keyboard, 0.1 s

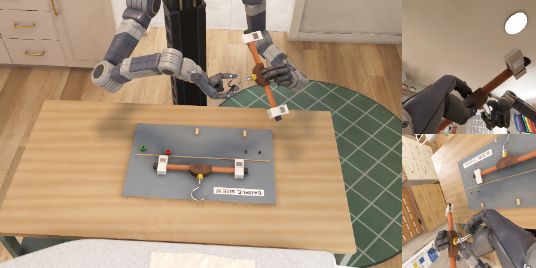R 108 992 1072, 90 8 43, 8 93 -36, 22, tips 15 28 125, 23 66 126, 6 66 125, -10 40 66, -22 39 60. L 213 1006 1120, -90 -14 -42, -31 87 37, 16, tips 16 -30 124, 23 -61 125, 6 -60 125, -10 -43 55, -22 -42 50. Base. Camera 1266, 0 76 65, 100 0 0

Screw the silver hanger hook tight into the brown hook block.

R> i9 e1 j4 x1 L> r2 k11 q1 l5 x15
